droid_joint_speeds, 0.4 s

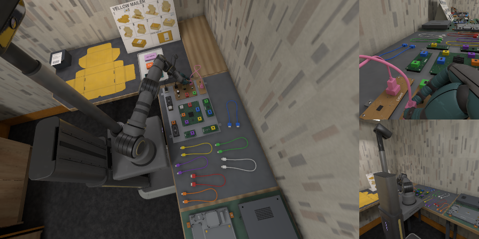R joints -57 75 26 50 106 -101 14, 406 389 47, 75 -4 -66, -1 -100 5, 1, tips 13 30 104, 13 51 105, 6 37 53. Torso joints 530. Base. Camera 307 -238 903, -2 41 -91, 97 -22 -12

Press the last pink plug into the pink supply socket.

[0.09, 0.03, 0.12, -0.17, 0.11, -0.01, -0.45, 1.00, 0.000, 0.000, 0.000, 0.000, 0.000, 0.000, 0.000, 0.003, -0.002, 0.000, 0.000, 0.000, 0.000]
